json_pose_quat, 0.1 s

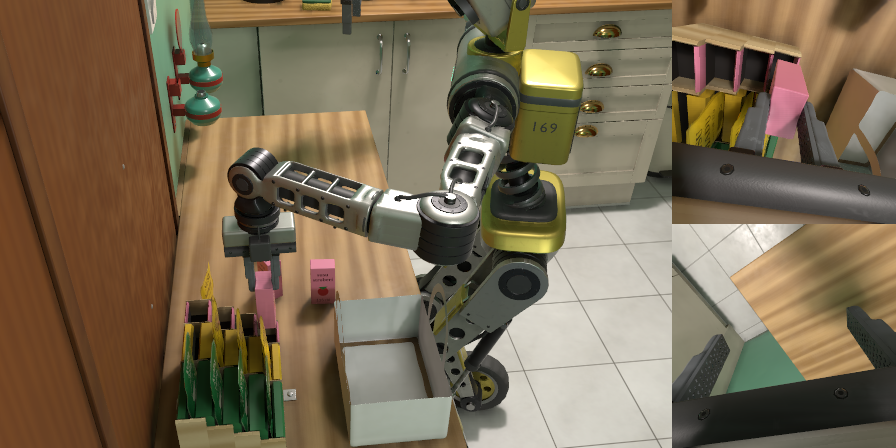R 380 -349 308, 0 0 -100, 0 100 0, 110. L 367 471 170, -1 0 -100, -95 -31 1, 27. Base. Camera 61 1336 949, 17 -79 -59, -98 -21 0
{"right": {"position": [0.380, -0.349, 0.308], "rotation": [0.001, 0.000, -1.000, 0.001], "gripper": 0.110}, "left": {"position": [0.367, 0.471, 0.170], "rotation": [0.003, 0.810, -0.586, -0.002], "gripper": 0.027}, "base": [0.000, 0.000, 0.000]}

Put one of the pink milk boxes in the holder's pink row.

{"left": {"position": [0.367, 0.471, 0.166], "rotation": [0.001, 0.810, -0.586, 0.000], "gripper": 0.026}}
